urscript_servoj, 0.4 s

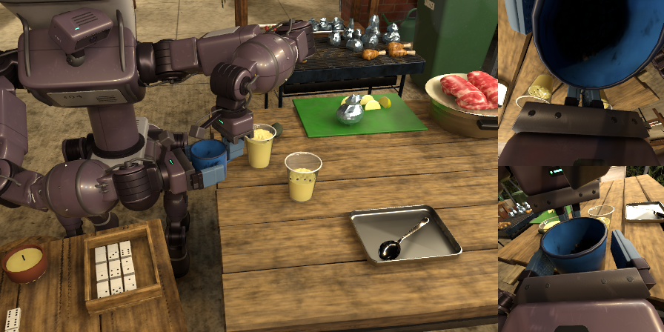R joints 115 13 -53 71 -50 39 -68, 672 342 126, -34 94 1, 94 34 0, 91. L joints -7 108 64 114 105 -93 -22, 635 398 128, -2 0 -100, -88 -48 1, 8. Torso joints 22. Camera 1495 348 684, -82 8 -57, 11 99 -1
servoj([2.0043, 0.2352, -0.9264, 1.2369, -0.8660, 0.6809, -1.1884]) # right
rq_move(9) # right
servoj([-0.1203, 1.8903, 1.1214, 1.9935, 1.8327, -1.6266, -0.3838]) # left
rq_move(234) # left
set_torso([0.022])

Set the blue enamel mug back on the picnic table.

servoj([2.0008, 0.2465, -0.9265, 1.2486, -0.8655, 0.6785, -1.1815]) # right
rq_move(0) # right
servoj([-0.1187, 1.8880, 1.1233, 1.9957, 1.8328, -1.6264, -0.3853]) # left
rq_move(255) # left
